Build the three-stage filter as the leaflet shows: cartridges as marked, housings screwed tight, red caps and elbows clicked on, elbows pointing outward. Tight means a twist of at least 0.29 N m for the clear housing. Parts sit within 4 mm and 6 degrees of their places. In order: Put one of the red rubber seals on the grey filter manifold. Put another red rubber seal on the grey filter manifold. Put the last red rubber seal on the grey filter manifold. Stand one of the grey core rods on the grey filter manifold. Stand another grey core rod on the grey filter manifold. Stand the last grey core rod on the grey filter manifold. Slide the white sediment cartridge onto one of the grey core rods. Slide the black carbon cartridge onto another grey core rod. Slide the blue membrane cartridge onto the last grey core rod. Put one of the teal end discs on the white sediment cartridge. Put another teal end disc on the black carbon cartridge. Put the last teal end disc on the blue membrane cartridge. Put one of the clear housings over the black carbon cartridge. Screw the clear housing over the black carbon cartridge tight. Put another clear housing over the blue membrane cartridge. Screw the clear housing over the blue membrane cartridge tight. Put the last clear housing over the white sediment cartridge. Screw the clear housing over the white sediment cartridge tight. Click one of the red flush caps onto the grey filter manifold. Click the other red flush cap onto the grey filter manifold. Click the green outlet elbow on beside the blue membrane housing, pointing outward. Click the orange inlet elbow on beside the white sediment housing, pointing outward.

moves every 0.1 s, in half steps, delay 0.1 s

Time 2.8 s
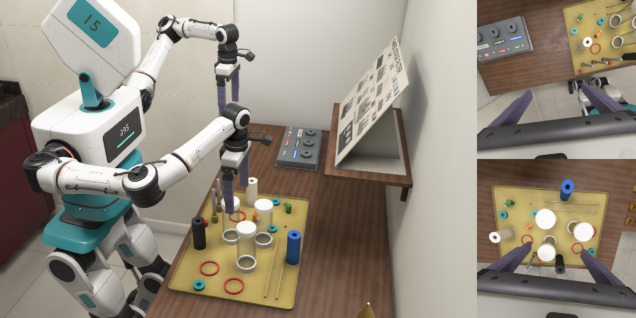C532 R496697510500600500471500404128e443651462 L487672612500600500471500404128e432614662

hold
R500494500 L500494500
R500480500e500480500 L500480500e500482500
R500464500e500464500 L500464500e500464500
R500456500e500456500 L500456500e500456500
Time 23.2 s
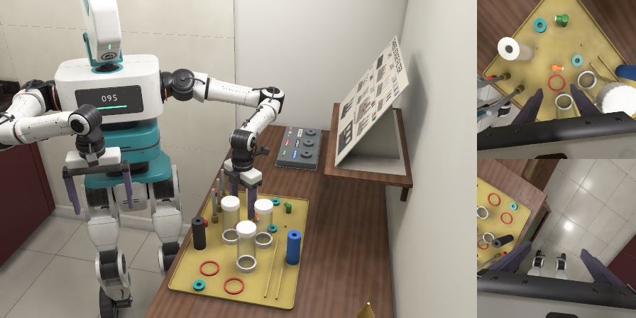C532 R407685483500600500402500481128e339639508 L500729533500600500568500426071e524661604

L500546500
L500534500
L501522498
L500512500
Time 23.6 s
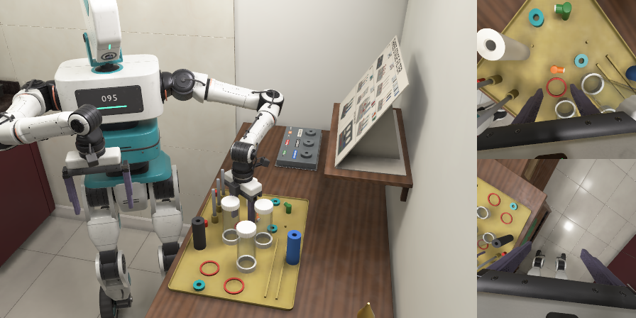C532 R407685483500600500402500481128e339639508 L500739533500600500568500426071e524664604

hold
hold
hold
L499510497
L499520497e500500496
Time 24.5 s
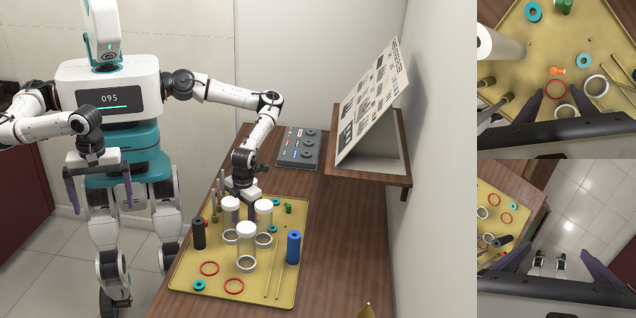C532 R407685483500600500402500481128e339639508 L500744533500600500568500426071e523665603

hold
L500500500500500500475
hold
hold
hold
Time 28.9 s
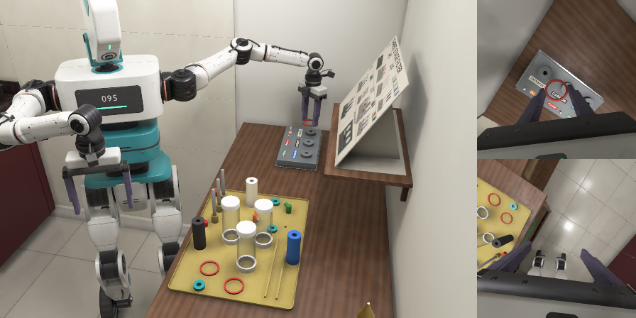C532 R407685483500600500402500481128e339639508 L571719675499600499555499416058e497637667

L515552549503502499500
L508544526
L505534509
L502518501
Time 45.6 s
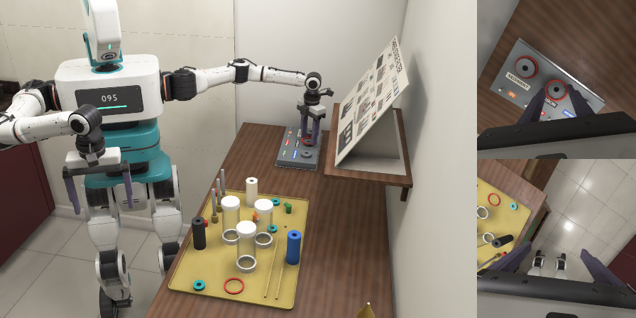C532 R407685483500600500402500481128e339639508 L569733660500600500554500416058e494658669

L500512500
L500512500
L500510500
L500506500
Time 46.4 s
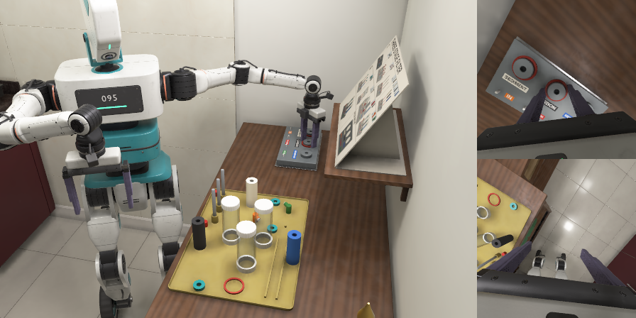C532 R407685483500600500402500481128e339639508 L569737661500600500554500416058e495660669

hold
hold
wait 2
L499480497
L496458489500502500500
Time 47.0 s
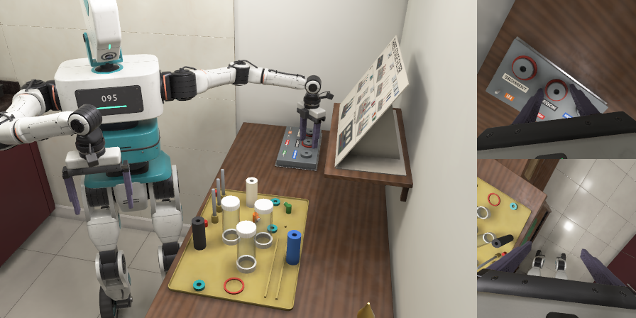C532 R407685483500600500402500481128e339639508 L569736661500600500554500416069e495660669

L487442467500510500500
L476436443500518500500
L470444422500522500500
L466454411499524502509
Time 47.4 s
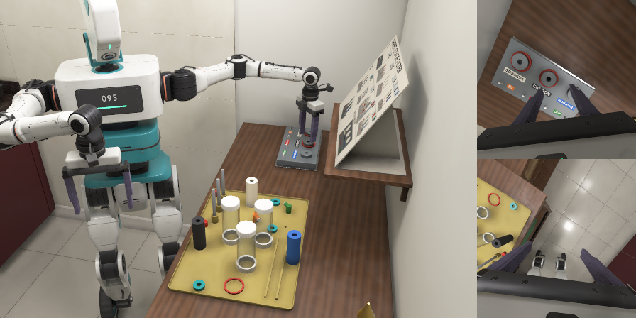C532 R407685483500600500402500481128e339639508 L565723651501600500546500411069e493655671

L462464405499526502500
L462470401499528502500e510498493
L462476401499530502500
L463478399497530501500
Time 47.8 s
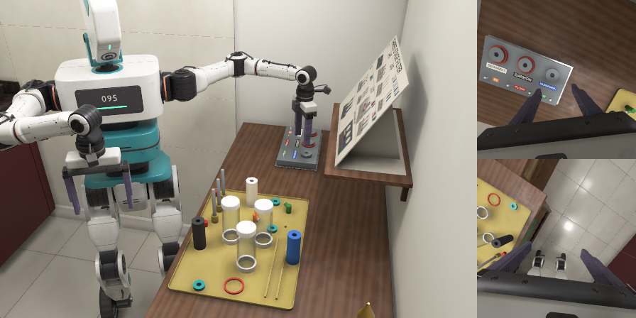C532 R407685483500600500402500481128e339639508 L557716630500600500526500404078e493652671

L463480399497528501500
L463480399499528502500
L461480400499530502500e538500467
L461482400499530502500e540504461
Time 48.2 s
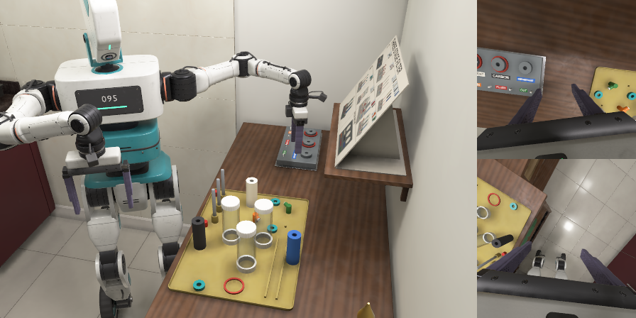C532 R407685483500600500402500481128e339639508 L547710605500600500501500400078e501651664

L462482401500528500500e547496451
L463482399500528500500e547496447
L461480398499528502500
L461478400499528502500
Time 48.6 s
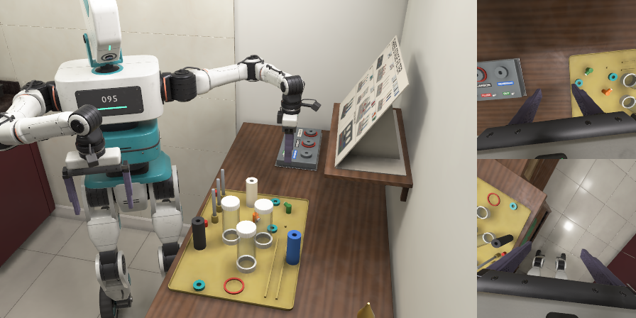C532 R407685483500600500402500481128e339639508 L540706585500600500482500402078e509651655

L462482401497528501500
L463480399498530499500
L462480401500530500500
L462482401500528500500
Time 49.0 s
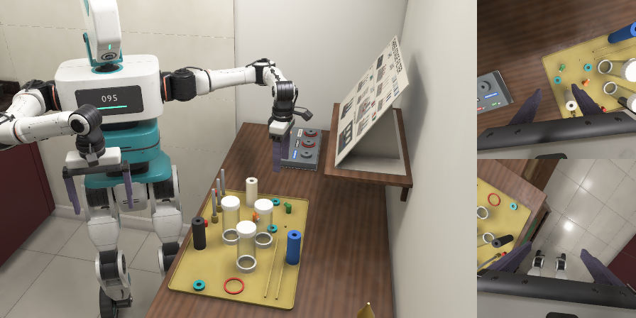C532 R407685483500600500402500481128e339639508 L530702560500600500458500409078e521647633

L462482401497528501500
L463482399497528501500
L463482399498528499500
L461484400500530500500
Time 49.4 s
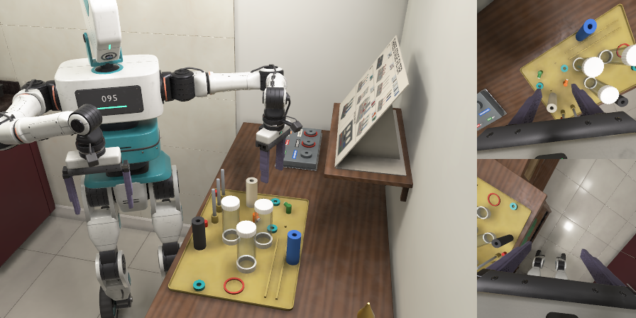C532 R407685483500600500402500481128e339639508 L521698538500600500439500421078e525646611

L461486400500530500500e494486398
L463486399498528499500
L463484399498528499500
L461486398498530499500
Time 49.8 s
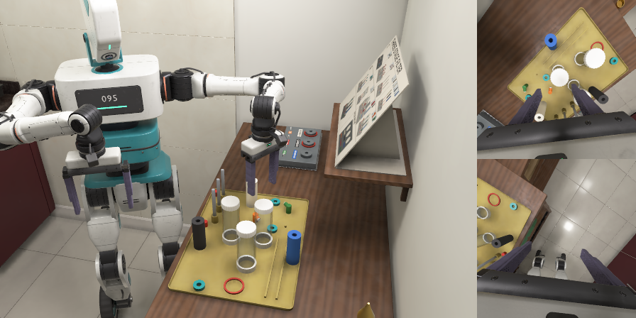C532 R407685483500600500402500481128e339639508 L514695518500600501425500434078e524644594

L461486398498530499500
L462488401498528499500
L463492399498528499500e447484409
L463498399498528499500e437482407
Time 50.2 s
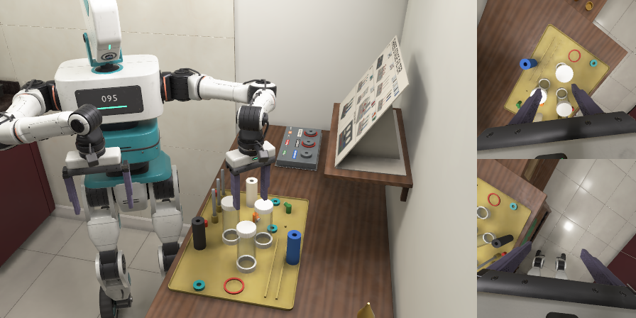C532 R407685483500600500402500481128e339639508 L504692493500600501410500456078e512640565

L463506399496528498500
L465518404496528498500
L474534424498522499500
L481544445498516499500
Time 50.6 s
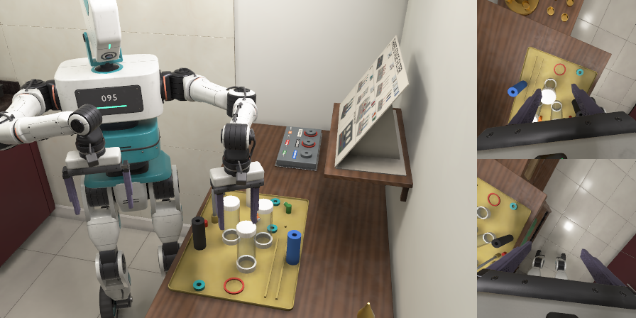C532 R407685483500600500402500481128e339639508 L496694475500600501404500473078e499639550

L492542470
L501532489
L504520497498500499500
hold
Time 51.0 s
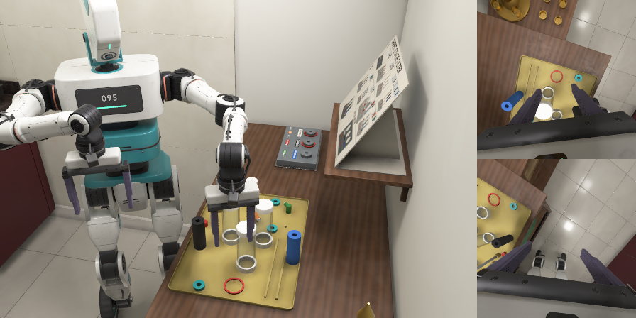C532 R407685483500600500402500481128e339639508 L495702469500600500402500478078e491643544

hold
hold
L497518501
L496540500
L497564501
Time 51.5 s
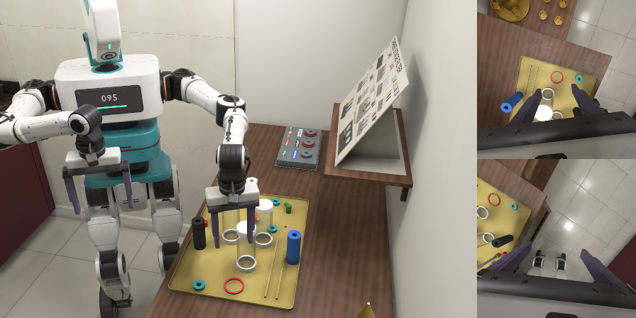C532 R407685483500600500402500481128e339639508 L494704469500600500402500478078e492644544

L500582500
L501590498
L498590499e496536500
L498582499
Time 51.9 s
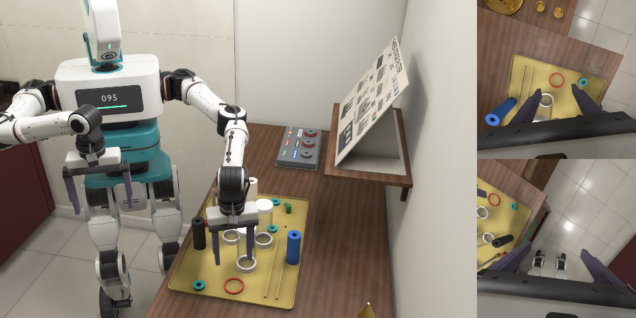C532 R407685483500600500402500481128e339639508 L494723469500600500402500478078e491654544

L500574500
L500564500
L501554498
L501538498
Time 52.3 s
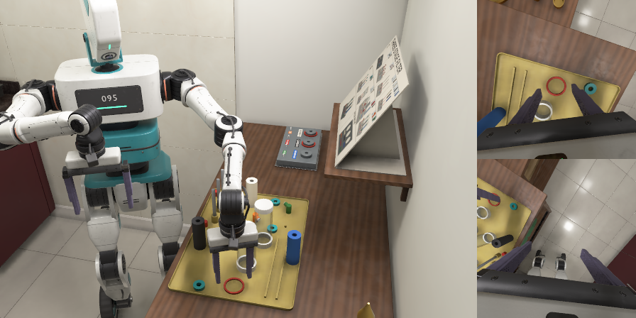C532 R407685483500600500402500481128e339639508 L494738469500600500402500478078e489659543

L502526501
L500512500
hold
L500500500
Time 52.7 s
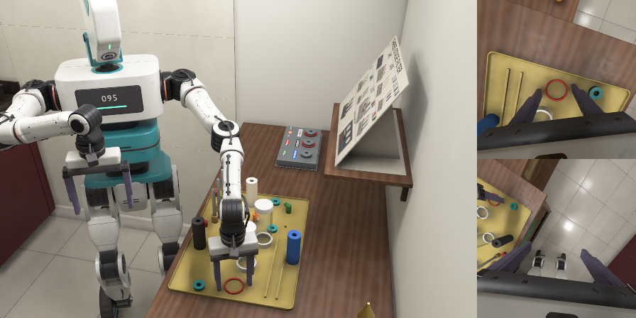C532 R407685483500600500402500481128e339639508 L494744469500600500402500478078e487663543

L500500500500500500468
hold
hold
hold
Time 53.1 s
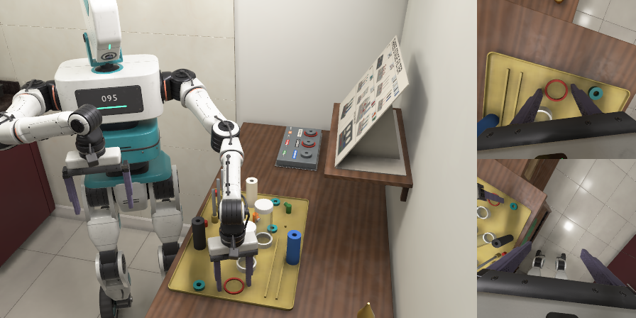C532 R407685483500600500402500481128e339639508 L494744469500600500402500478058e487663543

hold
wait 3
L500482500
L500458500
L500432500
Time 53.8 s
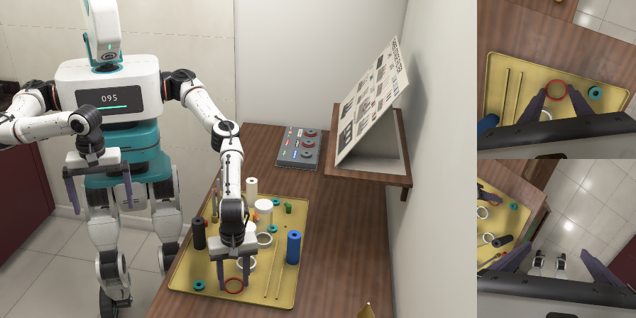C532 R407685483500600500402500481128e339639508 L494743469500600500402500478058e488662543

L500414500
L500402500e516446508
L501398503
L502398505
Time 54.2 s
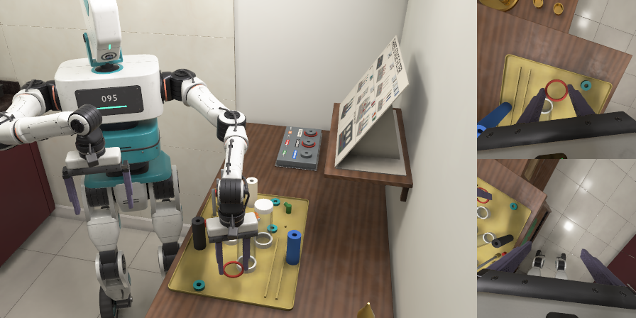C532 R407685483500600500402500481128e339639508 L494722469500600499402500478058e493650545

L504402511
L516416532
L528434557
L540456576500498500500
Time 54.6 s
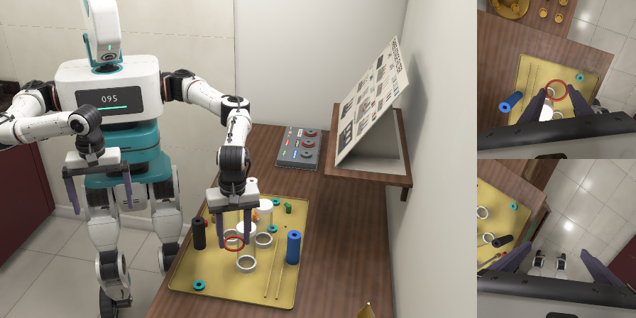C532 R407685483500600500402500481128e339639508 L496703472500600500402500478058e496643548

L544478586
L545494594502498501500e567500589
L545502594
L547504593504496502500
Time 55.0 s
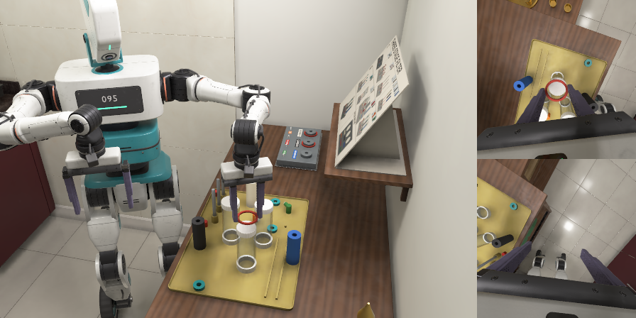C532 R407685483500600500402500481128e339639508 L505697491501600499403501477058e512642565

L547506593
L545506594501498503500
L545506594
L547506593502498501500
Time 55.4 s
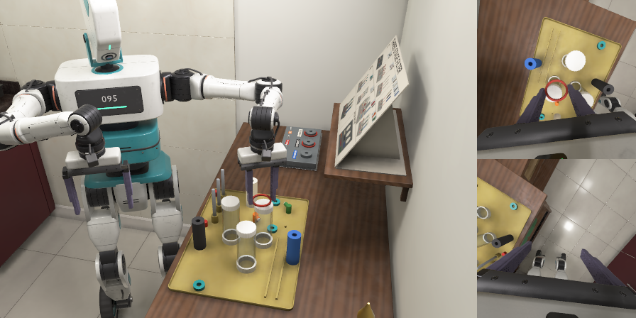C532 R407685483500600500402500481128e339639508 L515698511500600499403500475058e522644585

L547506593503496499500
L546508592
L545514589502498501500
L543530584502496501500
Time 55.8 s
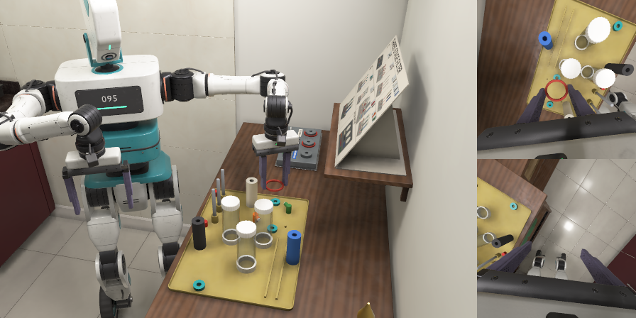C532 R407685483500600500402500481128e339639508 L526699532501600499404500473058e525646606

L539550578
L529568560
L521580541
L512578521500498500500
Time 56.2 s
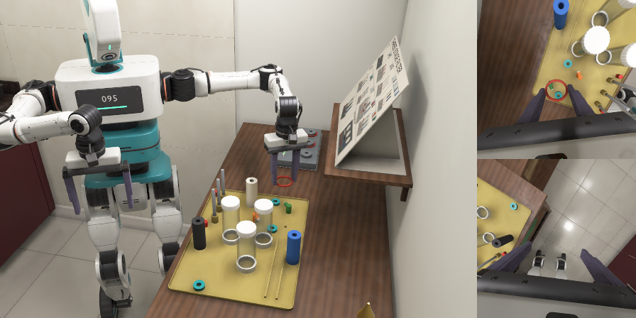C532 R407685483500600500402500481128e339639508 L534709548500600500404500471058e524647623

L505568509
L501550503
L500532500
L500514500
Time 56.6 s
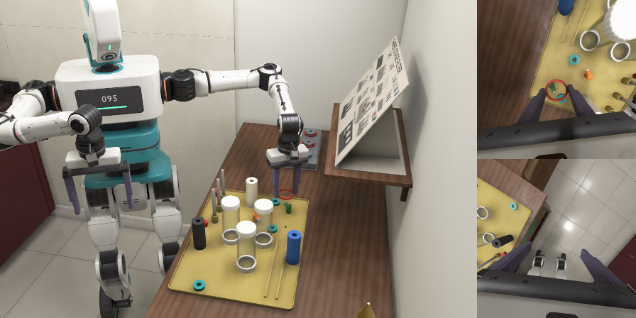C532 R407685483500600500402500481128e339639508 L536725552500600500404500470058e524647625

hold
L501500498
hold
B500500501
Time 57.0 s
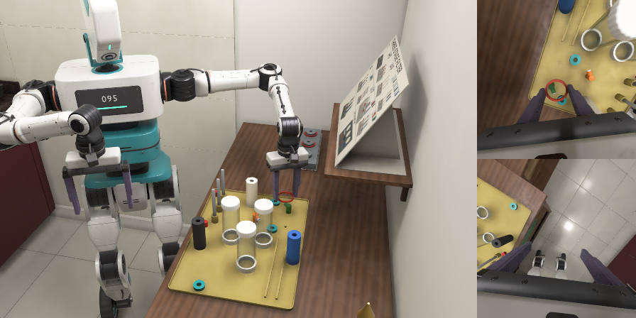C532 R407685483500600500402500481128e339639508 L536726551500600500404500470058e524647625

B500500508
B500500522
R502500501 L501500503 B500500538
R504500502 B500500551
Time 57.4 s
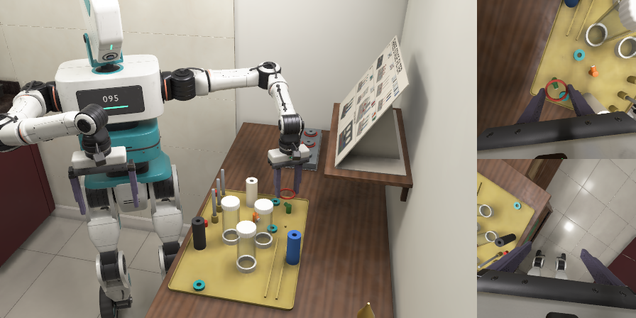C532 R413685484500600500403500476128e342639507 L538726558500600500406500466058e523647629

L501500503 B500500561
B500500567
L499500502 B500500569
B500500566
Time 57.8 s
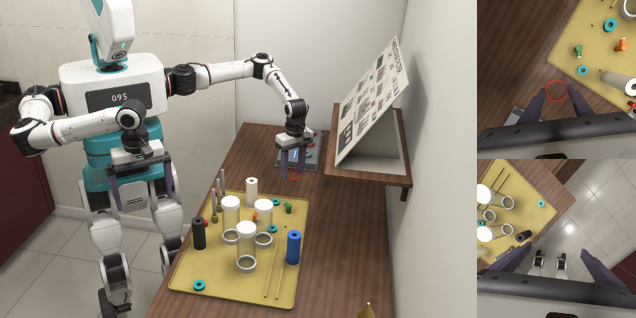C532 R436685492500600500409500458128e362639501 L545726589500600500414500449058e517647654

B500500560
R500500500 B500500550
B500500537
L499500497 B500500522
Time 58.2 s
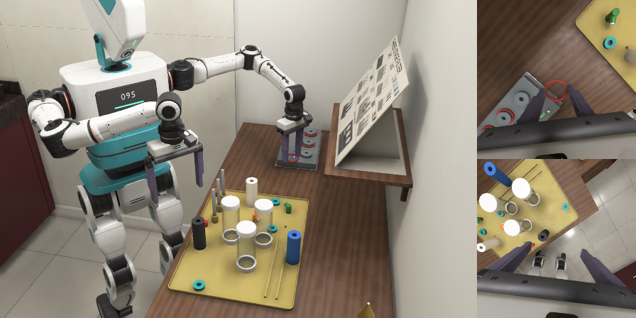C532 R457685503500600500419500442128e385639498 L546726619500600500425500434058e504647680

R499500497
R497500496 L500498496
hold
hold
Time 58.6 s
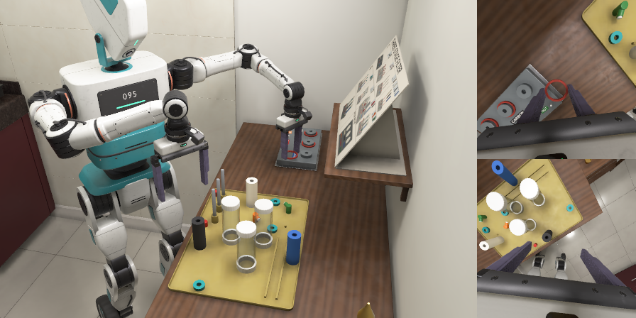C532 R458685504500600500419500441128e386639498 L546726620500600500426500433058e504647682

hold
L510496511
L523490522
L538488537
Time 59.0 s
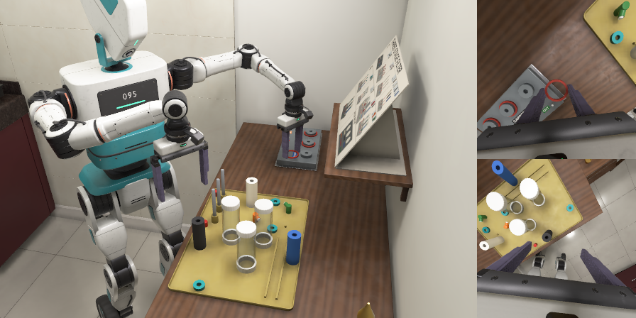C532 R458685504500600500419500441128e386639498 L547726622500600500426500433058e504647682

L550490550500498500500
L555494557
L556502555
L544518543
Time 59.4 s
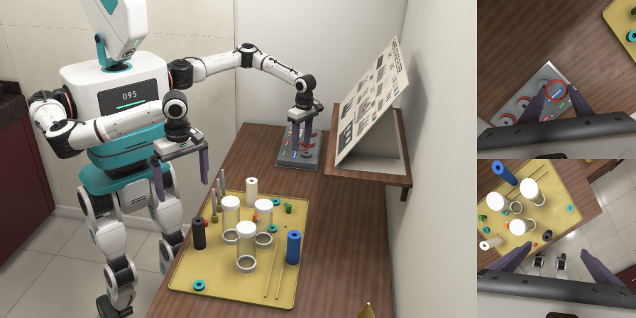C532 R458685504500600500419500441128e386639498 L558724633499600499427499432058e503647682

L529532527
L516532514
L504524506
L499512502
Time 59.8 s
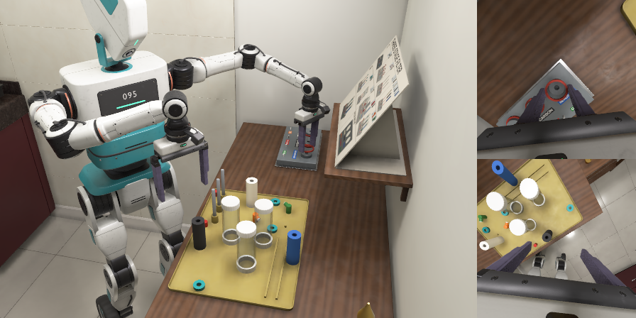C532 R458685504500600500419500441128e386639498 L564730638500600500426500432058e504647681

hold
L500500500500498500500
hold
hold
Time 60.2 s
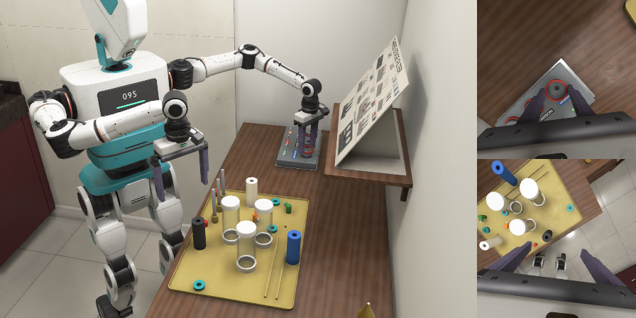C532 R458685504500600500419500441128e386639498 L564731638500600500427500432058e504647681

hold
hold
L501500498
hold
L501500498
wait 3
L500502500
L498504499
L498508499
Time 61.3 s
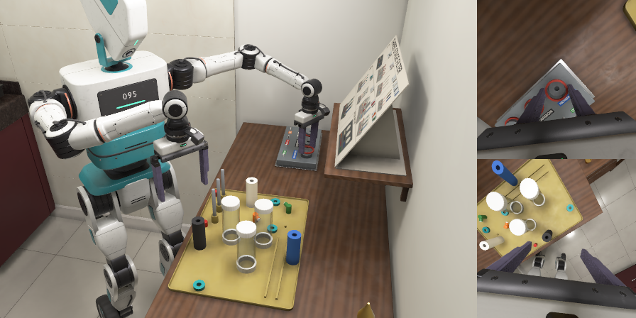C532 R458685504500600500419500441128e386639498 L564731638500600500427500432058e504647680

L500510500
L499512502
L499512502
L500510500
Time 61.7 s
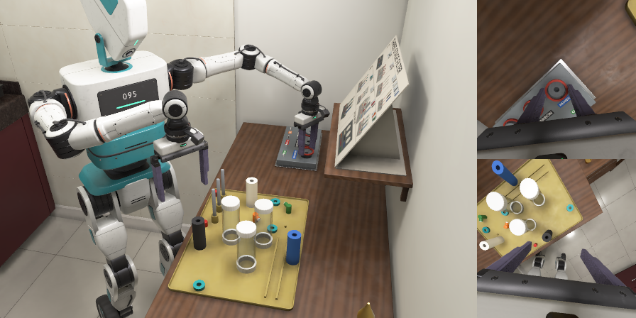C532 R458685504500600500419500441128e386639498 L564733638500600500427500432058e505648680

L501510498
L498512499
L498510499
L500508500
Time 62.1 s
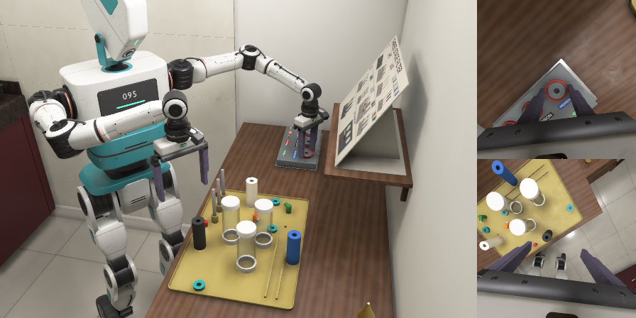C532 R458685504500600500419500441128e386639498 L564736638500600500427500432058e505648680

L500506500500500500515
L500504500500500500511
hold
hold
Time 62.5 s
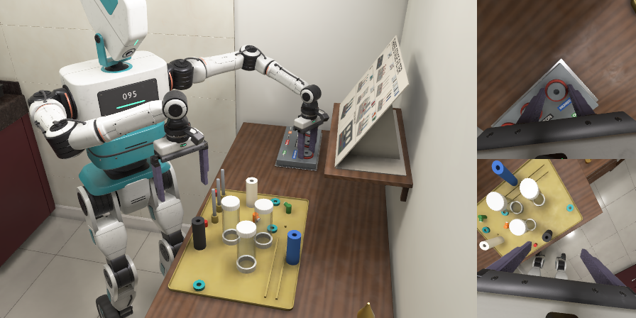C532 R458685504500600500419500441128e386639498 L564737637500600500427500432058e505648679

hold
hold
hold
hold
L499480497
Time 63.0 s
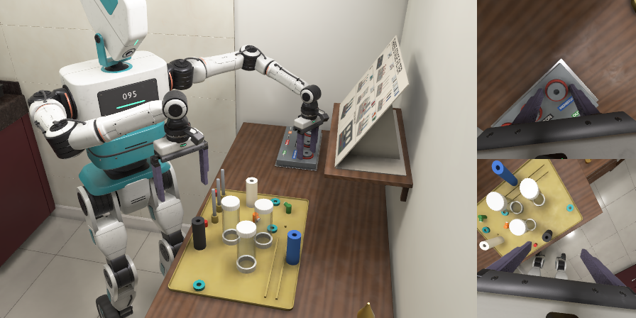C532 R458685504500600500419500441128e386639498 L564737637500600500427500432069e505648679

L494456493
L479438475
L461432455500500500461
L447438442
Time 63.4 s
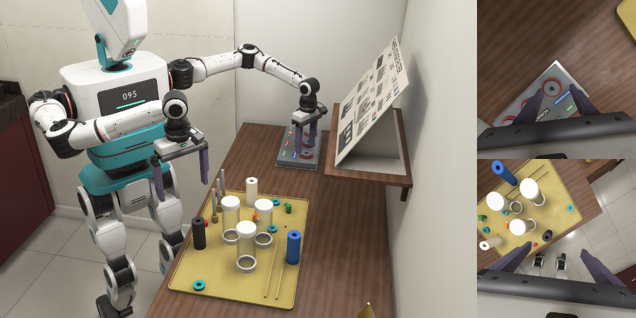C532 R458685504500600500419500441128e386639498 L559725632501600500427500432069e503647682

L439446432
L434454429
L430462428
L426466426
